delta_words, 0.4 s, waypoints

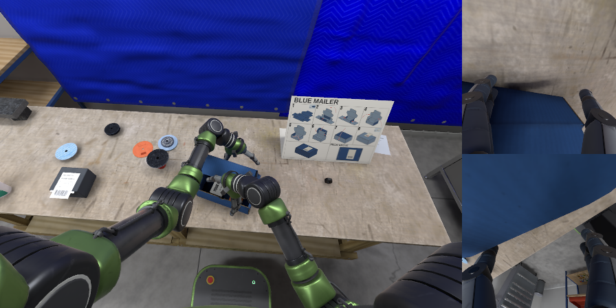R -34 743 295, -34 94 6, 64 28 -72, 126, tips 0 -76 145, 12 74 147, -12 74 147. L 44 834 484, 23 97 -10, 97 -24 -9, 126, tips 0 75 145, 12 -74 146, -12 -75 147. Base. Head 3 57. Camera 1792, 0 84 54, 100 0 0

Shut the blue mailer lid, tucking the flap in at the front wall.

R left 7 down 28 near 36 tipaway 16 ccw 12 tipright 20t500500500i500500500m500500500 L right 0 tipaway 0t500499500i500500500m500500500 B500500500
